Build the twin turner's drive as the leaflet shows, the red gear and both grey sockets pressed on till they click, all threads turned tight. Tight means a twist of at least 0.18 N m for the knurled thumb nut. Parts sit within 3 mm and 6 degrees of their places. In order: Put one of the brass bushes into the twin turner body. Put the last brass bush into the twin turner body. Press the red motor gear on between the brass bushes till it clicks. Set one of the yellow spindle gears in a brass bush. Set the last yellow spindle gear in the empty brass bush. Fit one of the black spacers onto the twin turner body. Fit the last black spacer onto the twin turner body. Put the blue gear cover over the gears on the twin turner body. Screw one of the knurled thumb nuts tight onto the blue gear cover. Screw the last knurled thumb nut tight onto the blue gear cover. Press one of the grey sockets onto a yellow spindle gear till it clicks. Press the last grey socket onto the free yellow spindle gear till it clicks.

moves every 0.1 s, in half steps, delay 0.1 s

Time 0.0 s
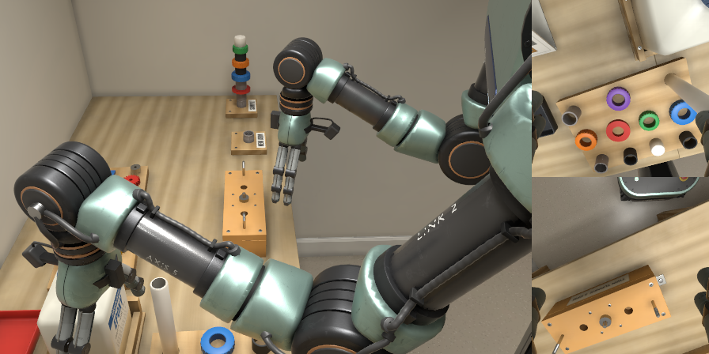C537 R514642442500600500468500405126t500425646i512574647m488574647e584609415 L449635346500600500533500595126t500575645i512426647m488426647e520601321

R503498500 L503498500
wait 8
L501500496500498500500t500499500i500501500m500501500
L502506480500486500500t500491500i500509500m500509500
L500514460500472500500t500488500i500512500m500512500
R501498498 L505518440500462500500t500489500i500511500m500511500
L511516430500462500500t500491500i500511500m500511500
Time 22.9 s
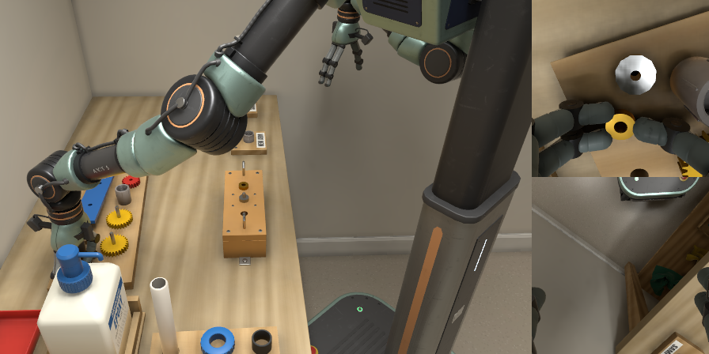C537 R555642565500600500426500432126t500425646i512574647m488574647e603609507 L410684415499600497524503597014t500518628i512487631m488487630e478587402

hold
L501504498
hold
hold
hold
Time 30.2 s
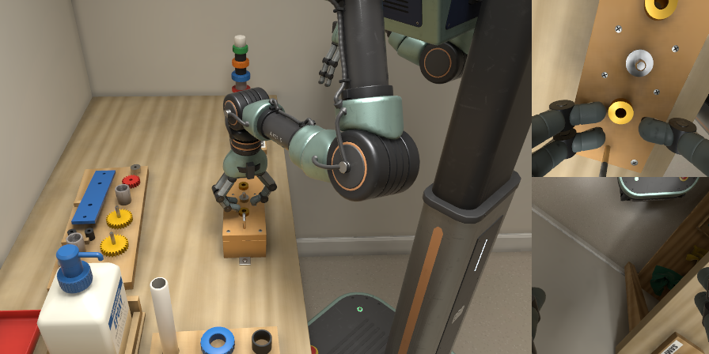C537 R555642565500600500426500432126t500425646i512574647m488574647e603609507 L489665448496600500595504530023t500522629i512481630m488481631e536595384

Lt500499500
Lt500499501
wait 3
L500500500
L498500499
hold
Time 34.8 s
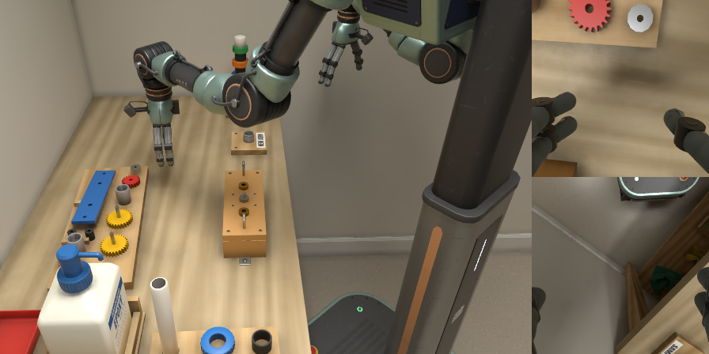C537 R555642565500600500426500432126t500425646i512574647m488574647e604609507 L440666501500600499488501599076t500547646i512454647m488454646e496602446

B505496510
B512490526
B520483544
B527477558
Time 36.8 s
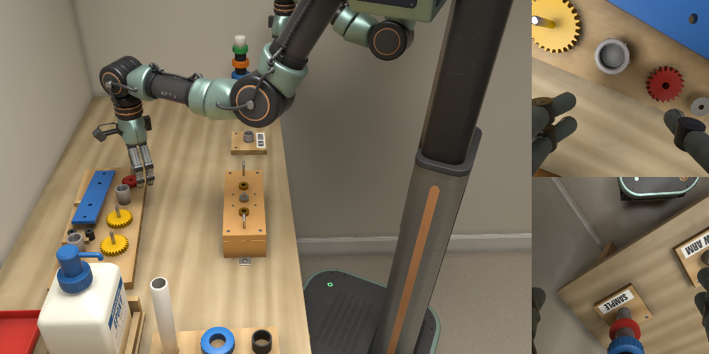C537 R514643579500600500454500411126t500425646i512574647m488574647e579609541 L427667479500600499455501589076t500547646i512454647m488454646e500602447

L489500512500490500500t500499500i500502500m500502500
L476502527500480500500t500490500i500510500m500510500
L464502538502474501500t500488500i500512500m500512500
L463504539502472501500t500489500i500512500m500512500
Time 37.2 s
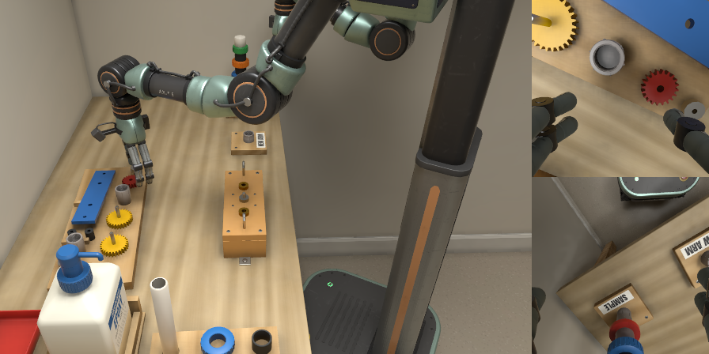C537 R514642579500600500454500411126t500425646i512574647m488574647e579609541 L424667483500600499447501585067t500542646i512459647m488459646e495599451

L468502533500476500500t500498500i500502500m500502500
L478500526500482500500t500493498i500506499m500506499
L491498513502490501500t500498500i500501500m500501500
L499498504t500492498i500507499m500506499
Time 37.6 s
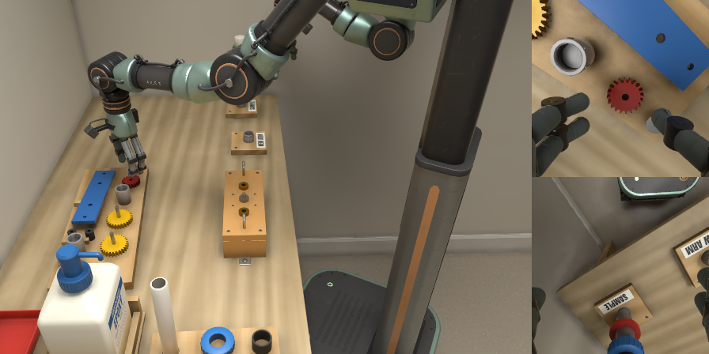C537 R514642579500600500454500411126t500425646i512574647m488574647e579609541 L418668489501600500435501576050t500534645i512467646m488467646e489594457

Lt500499501i500501501m500501501
Lt500494500i500504500m500504500
Lt500502501i500499501m500500501
Li500499500
Lm500499500
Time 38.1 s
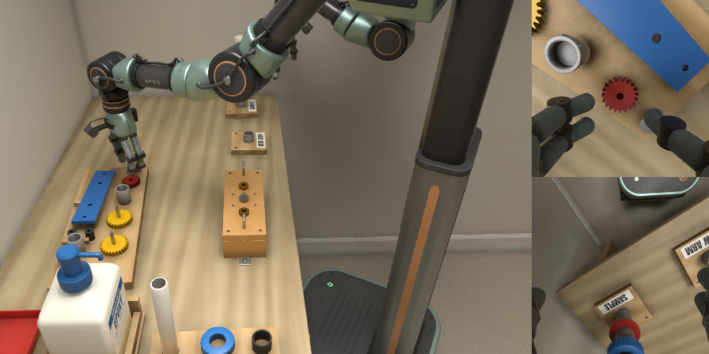C537 R514642579500600500454500411126t500425646i512574647m488574647e579609541 L418668489500600500434500575043t500530645i512470647m488470647e489594457

L503496497
hold
hold
hold
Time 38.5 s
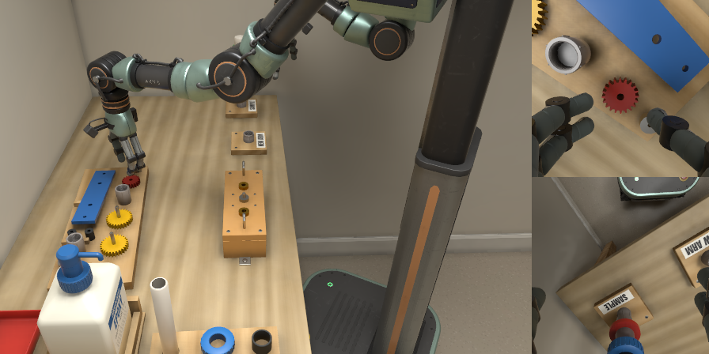C537 R514642579500600500454500411126t500425646i512574647m488574647e579609541 L418668489500600500434500575046t500532645i512469647m488469647e490594457

L502512501
L502526501497500500500
L502540501
L503546500
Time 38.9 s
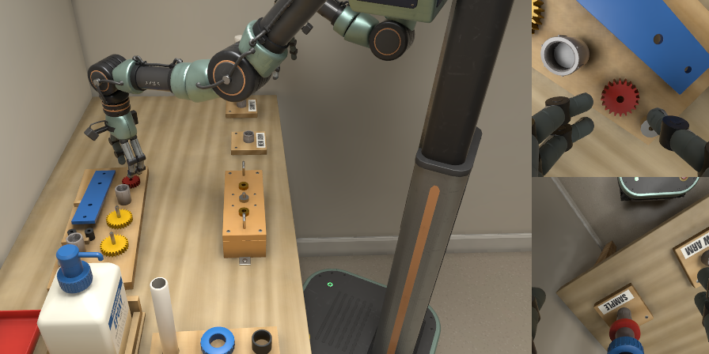C537 R514642579500600500454500411126t500425646i512574647m488574647e579609541 L418672489500600499434501575046t500532645i512469647m488469646e488593458

L503542500
L503530500
L501514498
hold
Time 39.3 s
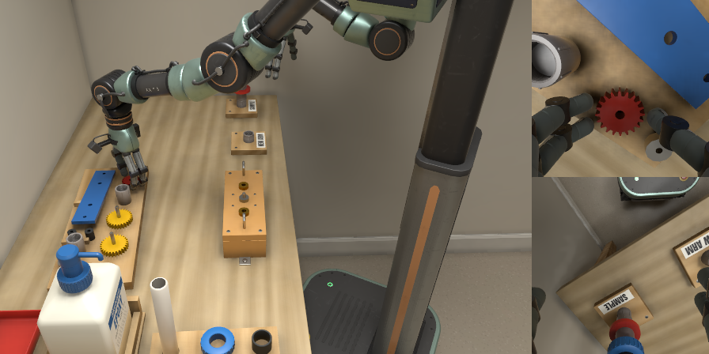C537 R514642579500600500454500411126t500425646i512574647m488574647e580609541 L418680489500600499434501575046t500532646i512469647m488469646e485590460

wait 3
L503498500
Lt500495500i500505500m500505500
hold
Lt500495500i500505500
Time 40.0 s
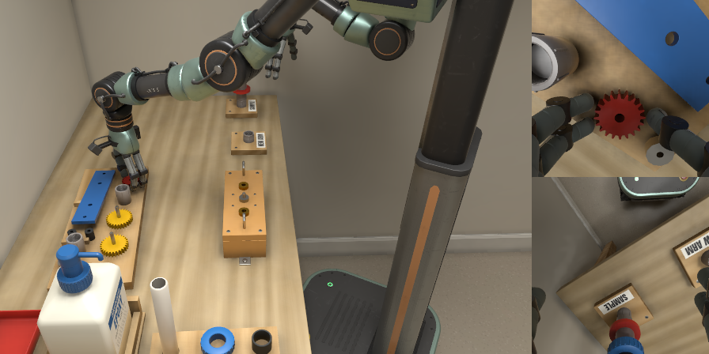C537 R514642579500600500454500411126t500425646i512574647m488574647e580609541 L418680489500600499434501575043t500530646i512470647m488471647e485590460

Lt500495500i500505500m500505500
Lt500495500i500505500m500505500
Lt500495500i500505500m500505500
Lt500498500i500501500m500501500
Lt500491497i500506498m500506498
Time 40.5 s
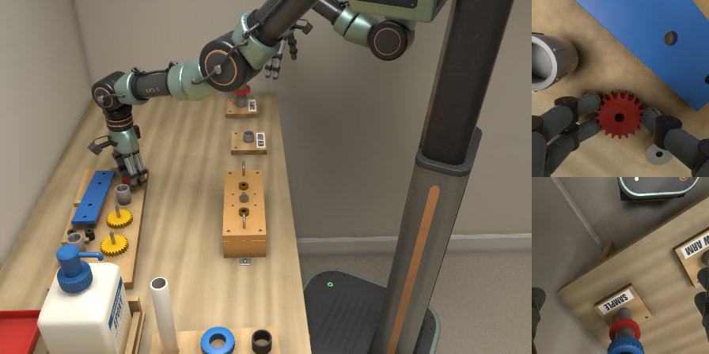C537 R514642579500600500454500411126t500425646i512574647m488574647e579609541 L418680489500600499434500575034t500526646i512476647m488476647e485590460

Lt500482494i500512496m500512496
Lt500477491i500517494m500517494
L503490500i500516495
L503476500i500517495m500517495
L514466493500502500500
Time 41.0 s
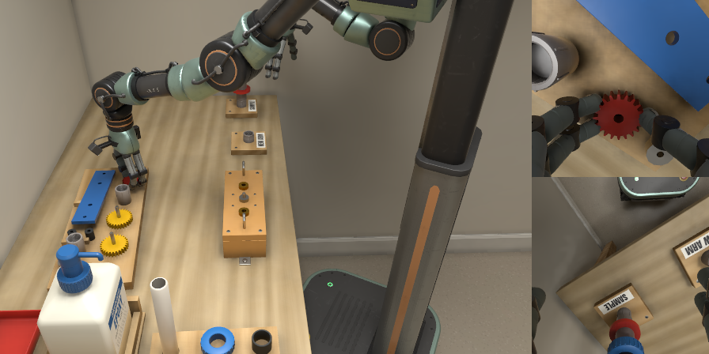C537 R514642579500600500454500411126t500425646i512574647m488574647e579609541 L418679489500600499434501575030t500524645i512477646m488476646e486591460

L534464485500506500500
L559466478500510500500
L580466469500512500500
L594468463500516500500
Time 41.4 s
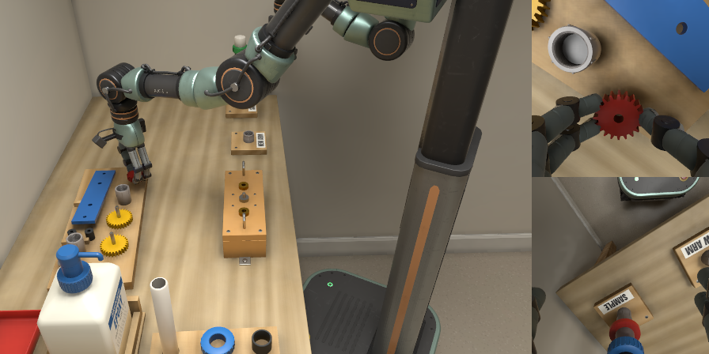C537 R514642579500600500454500411126t500425646i512574647m488574647e580609541 L424673487500600499437501578030t500524645i512477646m488477646e495598455

L601472461500518500500
L602474462500518500500
L604474461501518498500
L601474461501518498500
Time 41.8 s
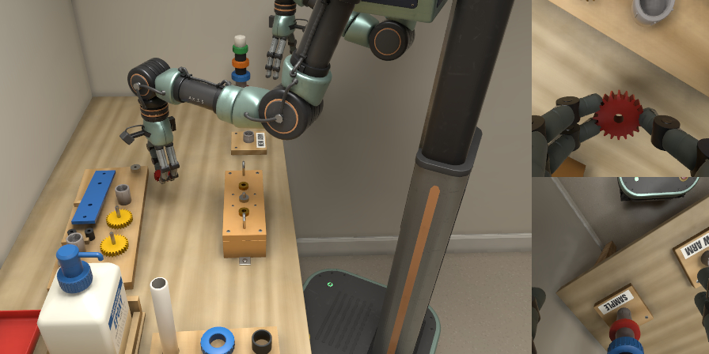C537 R514642579500600500454500411126t500425646i512574647m488574647e579609541 L443667479499600499447500584030t500524645i512477646m488477646e515607443

L601476461500518500500
L604478461498518499500
L607478460498518499500
L604480461500518500500
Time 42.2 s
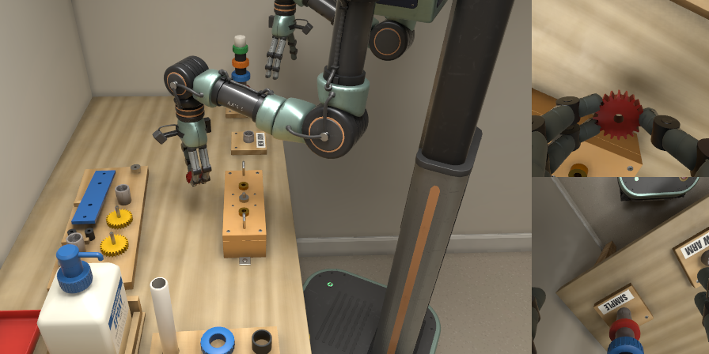C537 R514642579500600500454500411126t500425646i512574647m488574647e579609541 L466662469499600499459500591030t500524645i512477646m488477646e539609430

L600488462500516500500
L590498464500514497500
L568510474500510497500
L540518485
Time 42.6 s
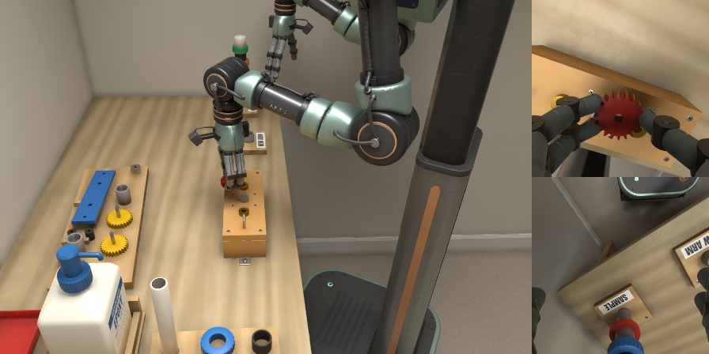C537 R514642579500600500454500411126t500425646i512574647m488574647e579609541 L485660461500600500469500595030t500524645i512477646m488477646e555604421

L518514495
hold
hold
hold
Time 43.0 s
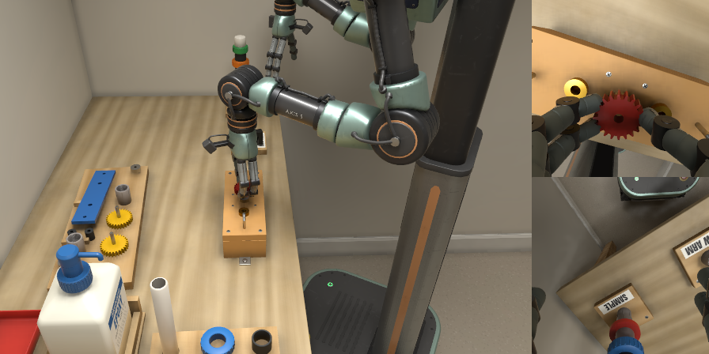C537 R514642579500600500454500411126t500425646i512574647m488574647e579609541 L489663460500600500470500596030t500524645i512477646m488477646e558603421

Lt500477491i500518494m500519493
L500502500t500476490i500519493m500520493
L500504500501500498500t500475490m500521493
L500504500
L501504498
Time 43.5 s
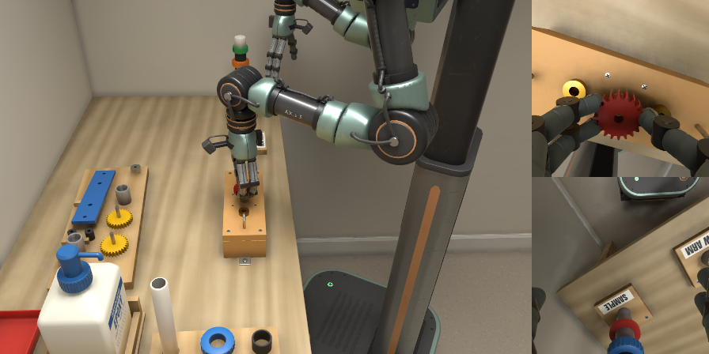C537 R514642579500600500454500411126t500425646i512574647m488574647e579609541 L488663460501600500470500596030t500524645i512477646m488477646e557603421

L501504498
L503504500
L503506500
L503508500
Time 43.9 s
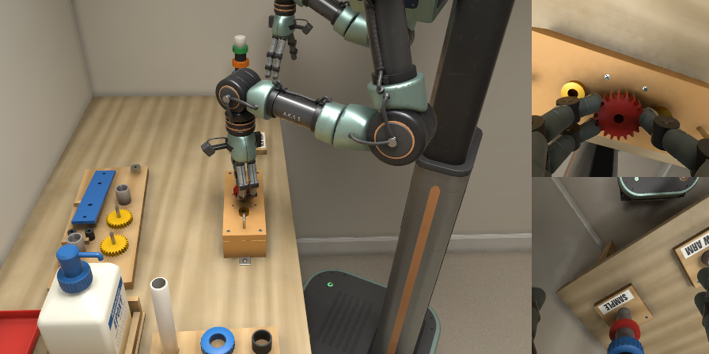C537 R514642579500600500454500411126t500425646i512574647m488574647e579609541 L488664460501600500470500596030t500524645i512477646m488477646e557603421

L500510500
L500510500
hold
hold
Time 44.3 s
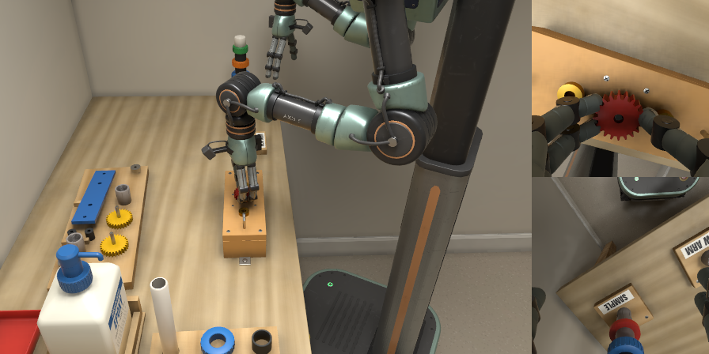C537 R514642579500600500454500411126t500425646i512574647m488574647e579609541 L488667460501600500470500595030t500524645i512477646m488477646e557604421

hold
L501502498t500466483i500527489m500528488
L501508498t500464481i500528488m500530487
L501514498i500529488
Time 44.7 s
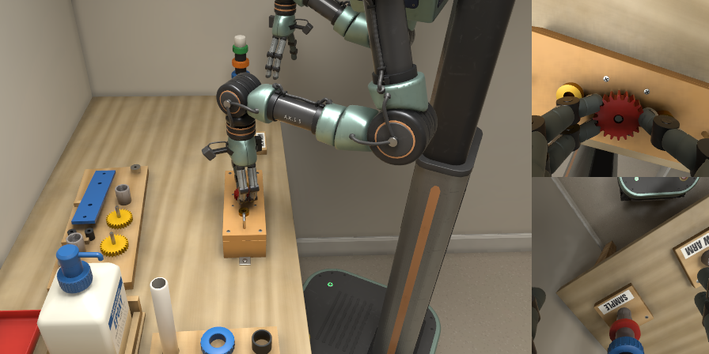C537 R514642579500600500454500411126t500425646i512574647m488574647e579609541 L488667460501600500470500595029t500523645i512478646m488477646e557603421

L501516498m500530487
L501516498
hold
hold
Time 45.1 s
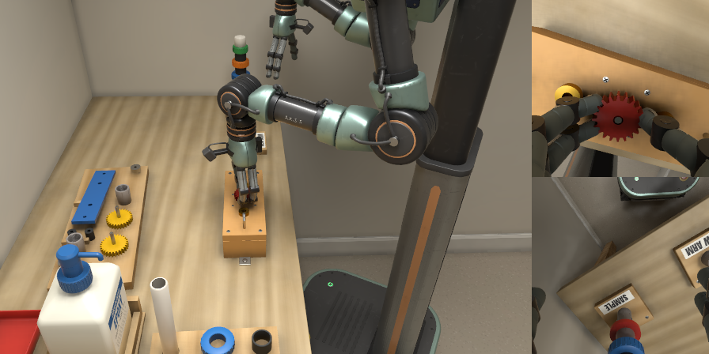C537 R514642579500600500454500411126t500425646i512574647m488574647e579609541 L488667460500600500470500596029t500523644i512478646m488477646e557603421

L501508498
L501502498
L501496498
L501492498
L501492498
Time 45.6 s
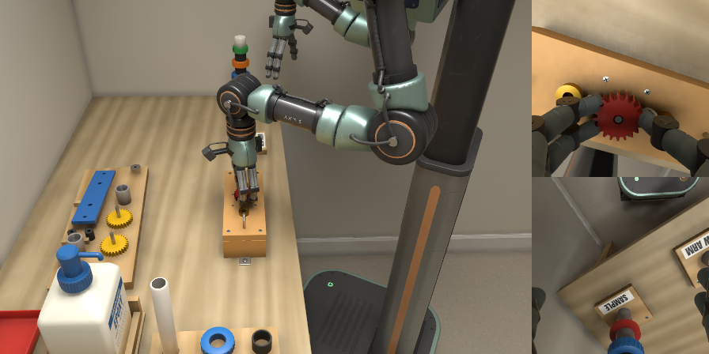C537 R514643579500600500454500411126t500425646i512574647m488574647e579609541 L488667460501600500470500595029t500523644i512478646m488477646e557604421

hold
hold
L503498500
hold
hold
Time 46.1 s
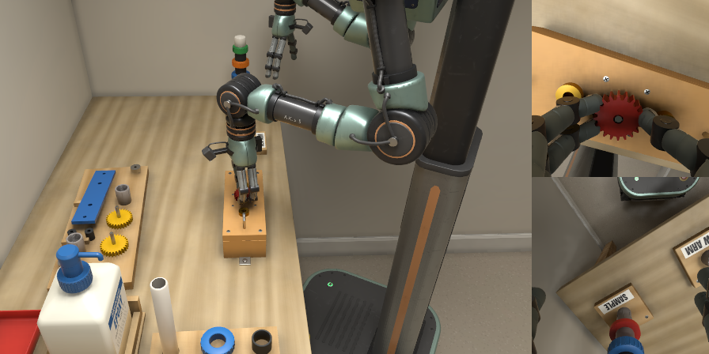C537 R514642579500600500454500411126t500425646i512574647m488574647e579609541 L489667460501600500470500596029t500523645i512478646m488477646e557604421

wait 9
Lt500470486i500524491m500524491
Lt500488496i500509497m500510497
Lt500501500i500499500m500499500
Lt500502500i500498500m500498500
Lt500503500i500497500m500497500
Lt500503500i500497500m500497500
Lt500510500i500489500m500490500
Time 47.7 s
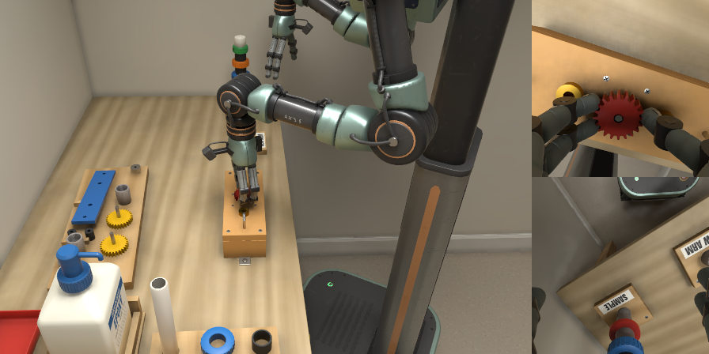C537 R514642579500600500454500411126t500425646i512574647m488574647e579609541 L489667460501600500470500596037t500527645i512474646m488473646e557603421

hold
Li500492500m500493500
Li500497500
hold
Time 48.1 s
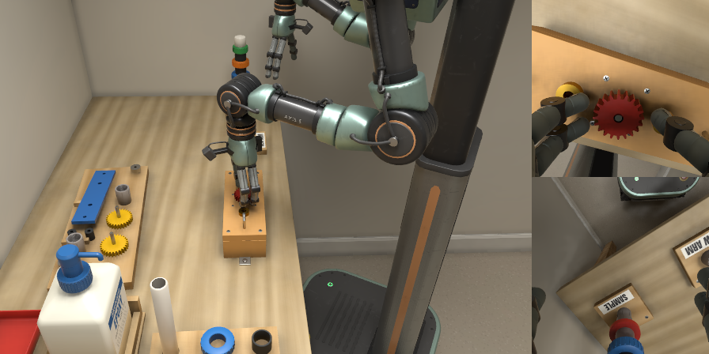C537 R514642579500600500454500411126t500425646i512574647m488574647e579609541 L489667460501600500470500596054t500536645i512465646m488465646e557603421

L501486498
L497472497500502500500
L474468488500510500500
L446474477499520502500
L423486467499530502500
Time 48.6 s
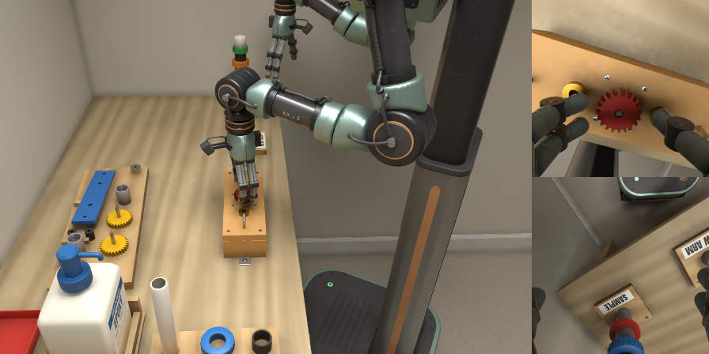C537 R514642579500600500454500411126t500425646i512574647m488574647e579609541 L487663460501600500473500596054t500536645i512465646m488465646e554604419

L414496462500538500500
L408502459500540500500
L411502459500540500500
L412502460502538501500
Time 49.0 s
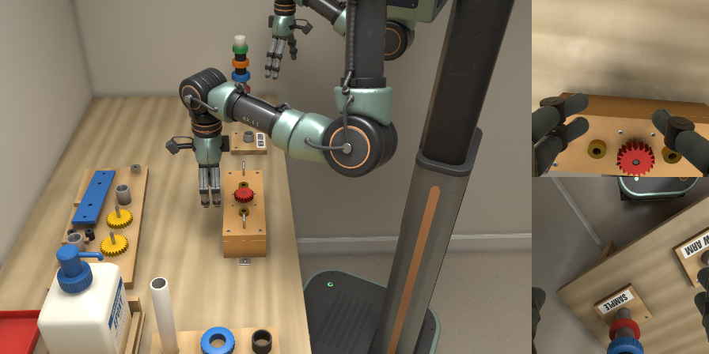C537 R514642579500600500454500411126t500425646i512574647m488574647e579609541 L469662453501600499497501600054t500536645i512465646m488465646e535602408

L412502460502540501500
L413504463500538503500
L413504463499538502500
L413506463499540502500
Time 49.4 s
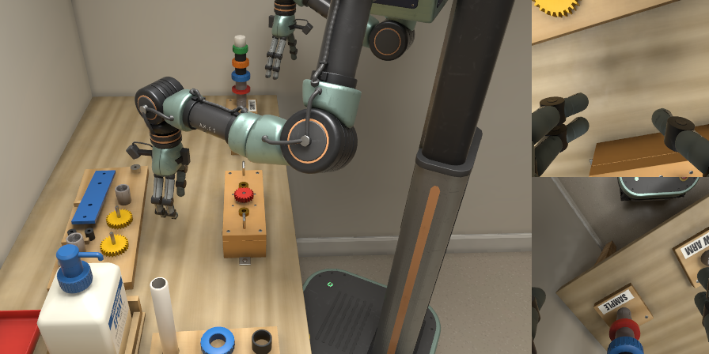C537 R514642579500600500454500411126t500425646i512574647m488574647e579609541 L448663444500600500527500596054t500536645i512465646m488465646e516598405

L412506460500540500500
L414508462502540501500
L417510462500538503500
L434514472500530503500
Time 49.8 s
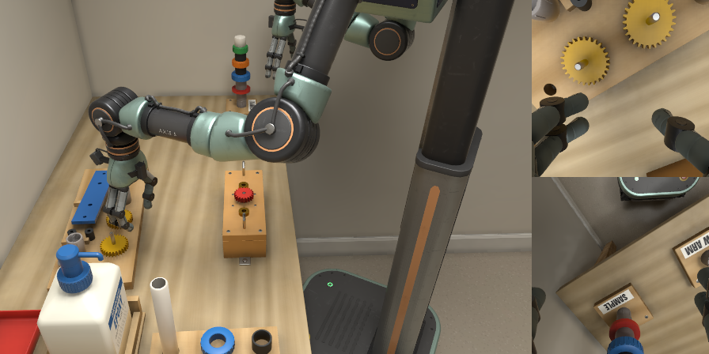C537 R514642579500600500454500411126t500425646i512574647m488574647e579609541 L430665436500600500553500585054t500536645i512465646m488465646e502596409

L455514482499518502500
L478510492499508502500
L493502496499504502500
hold
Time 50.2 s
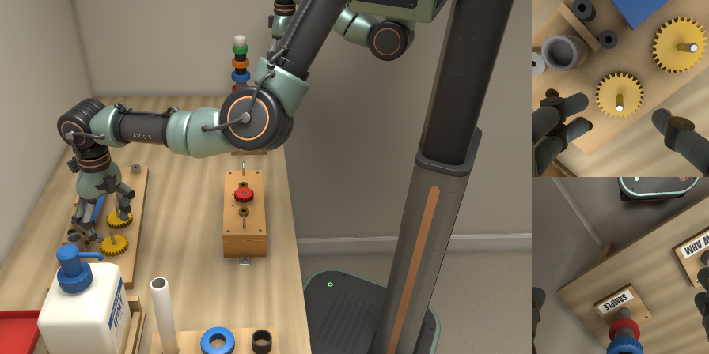C537 R514642579500600500454500411126t500425646i512574647m488574647e579609541 L421668433500600500562500578054t500536645i512465646m488465646e497595413

hold
hold
hold
L503512503t500503500i500497500m500497500
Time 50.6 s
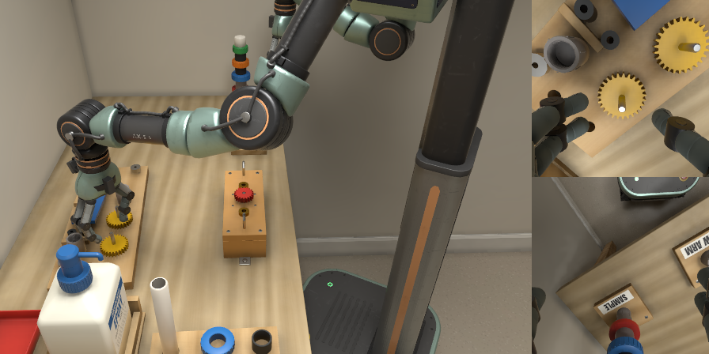C537 R514642579500600500454500411126t500425646i512574647m488574647e579609541 L421668433499600500563500578054t500536645i512465646m488465646e497595413

L505526504500498500500
L506540502
L504546501
L503542500500500500500
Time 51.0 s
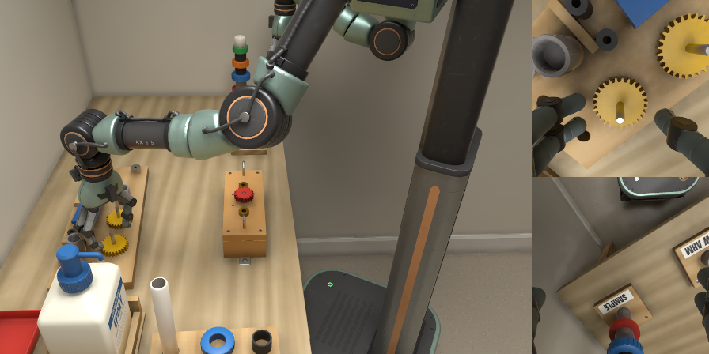C537 R514642579500600500454500411126t500425646i512574647m488574647e579609541 L421675433500600500562500578059t500539645i512462646m488462646e497596417

L502528501
L502514501
hold
hold
